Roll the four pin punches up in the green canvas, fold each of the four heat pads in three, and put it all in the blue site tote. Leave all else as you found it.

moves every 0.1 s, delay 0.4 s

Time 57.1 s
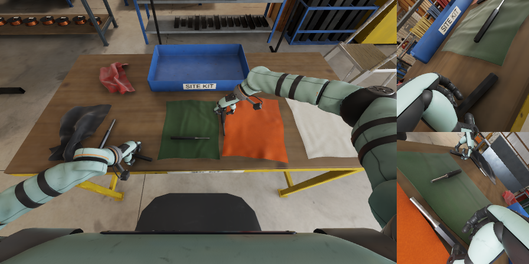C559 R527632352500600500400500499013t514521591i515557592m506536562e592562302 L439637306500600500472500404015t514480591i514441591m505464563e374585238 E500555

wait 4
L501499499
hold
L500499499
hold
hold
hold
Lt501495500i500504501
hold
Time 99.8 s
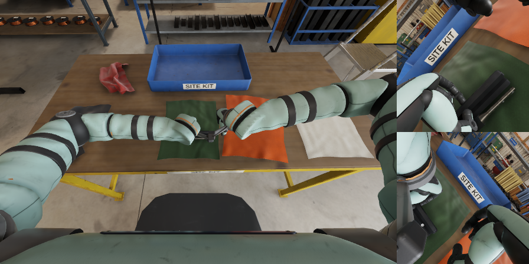C559 R519614324500600500484500599012t514522591i515556592m506537563e596552301 L493634331501600500497500400005t515475591i516452592m505462552e418580300 E500555

Lt500498500m500501507
Lm500500505
Lm500500504
hold
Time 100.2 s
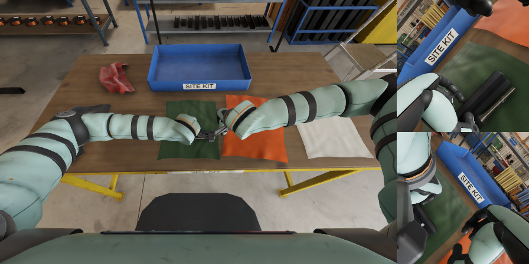C559 R519614324500600500484500599012t514522591i515556592m506537563e596553301 L493634331501600500497500400013t514480591i515446591m505463554e418580300 E500555

hold
hold
hold
R497501495500501500500 L499488499500500501500
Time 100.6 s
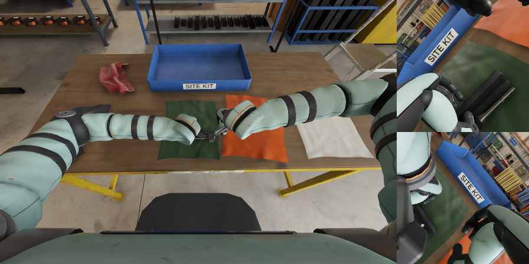C559 R519614324500600500484500599012t514522591i515556592m506537563e596552301 L493634331501600500497500400012t514478591i514443592m505464561e418580300 E500555

R494503490500502500500 L497477499
R493504488500502500500 L494476498
R492505487500502500500 L490479496e490487503
R492505487500503500500 L484484492500501500500e483488499
R492505488500502501500 L479489486500502499500e476492493
R493505490500501502500 L473492481500502498500e469494487
